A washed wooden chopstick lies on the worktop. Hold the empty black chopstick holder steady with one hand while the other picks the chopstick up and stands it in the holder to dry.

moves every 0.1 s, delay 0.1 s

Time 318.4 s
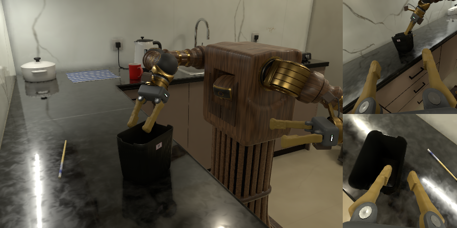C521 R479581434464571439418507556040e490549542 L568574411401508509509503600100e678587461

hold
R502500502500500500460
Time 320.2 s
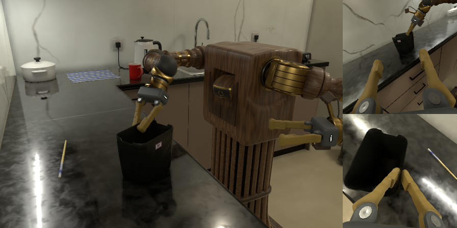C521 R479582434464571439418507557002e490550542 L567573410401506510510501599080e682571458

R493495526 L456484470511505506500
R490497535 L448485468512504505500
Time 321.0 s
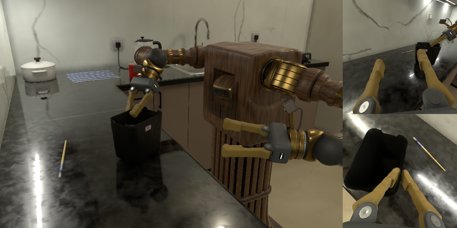C521 R470580458464570439418507556002e478550566 L532567391402496517517477596080e656567420

R481500560 L434509484507496492500
R481500560 L434512486506495491500
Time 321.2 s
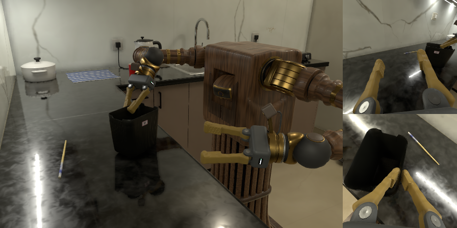C521 R466581470464570439418507556002e476551575 L518569386401499516515470594080e647563413

R481500561 L433515489505494490500
R481499561e501511556 L433518493503494489500
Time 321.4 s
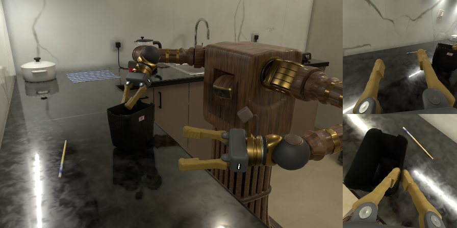C521 R463581480464571439418507556002e475552586 L506571384401504513511466593080e636558407

R482499560 L432520497502494488500
R482500559 L433521502501493487500
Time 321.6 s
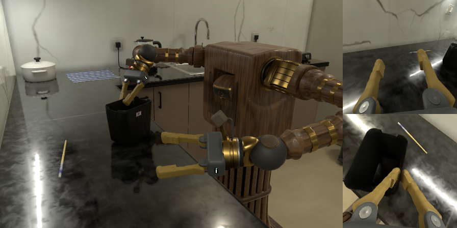C521 R459581490464571439418507556002e475552596 L495574382401510510506464593080e625553404

R483500556 L433521505499493487500
R484500551 L434522509498493487500
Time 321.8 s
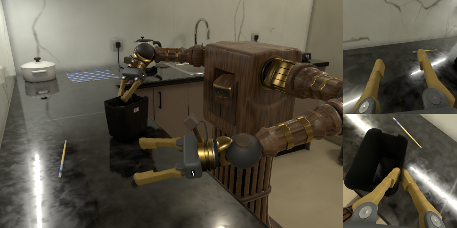C521 R457581497464571439418507556002e476553606 L486577382401515508502463593080e613549402

R486500546 L435522513496493487500
R488501538 L436521519495493487500
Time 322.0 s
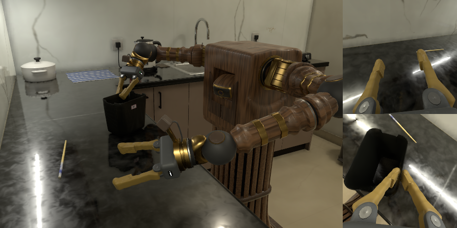C521 R453581508464571439418507556002e478554615 L471582383403524504495464593080e601546402

R491502531 L438520524494493487500
R494504522 L441519529493493487500
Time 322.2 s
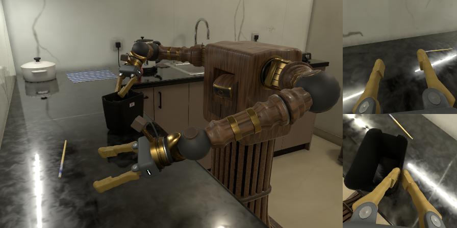C521 R451581514464571439418507557002e481554622 L460586386405532500489468594080e589543404

R497506515e501509505 L443517534492493487500
Re498509498 L447514539491494488500
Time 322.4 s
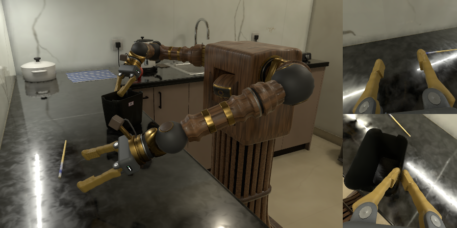C521 R449582518464571439418507556002e483554626 L450589391408539495483472595080e576540408

L450510544491494490500
L455507548490495491500
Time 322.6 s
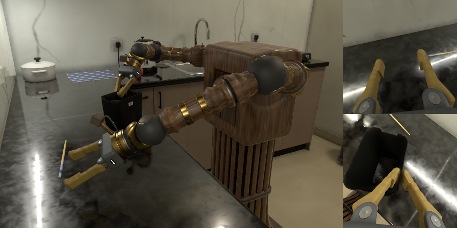C521 R449583519464571439418507557002e483555627 L442592395411544491480477595080e564537416

L459505552490496492500
L464502555491497493500
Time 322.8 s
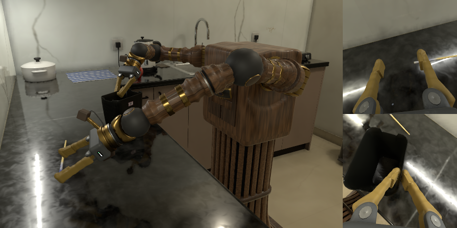C521 R449583519464571439418507557002e483555627 L432594405414549486475485596080e552534426

L468499558491497495500
L474495558492498496500
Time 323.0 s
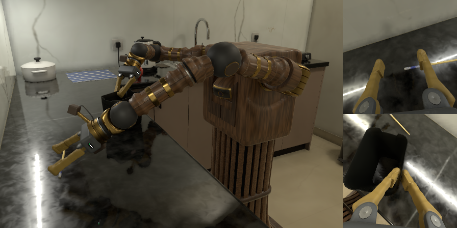C521 R449583519464571439418507557002e483555627 L424594414417552482474490596080e542531439

L480494556493499497500e463529582
L486494550495499498500e474533564
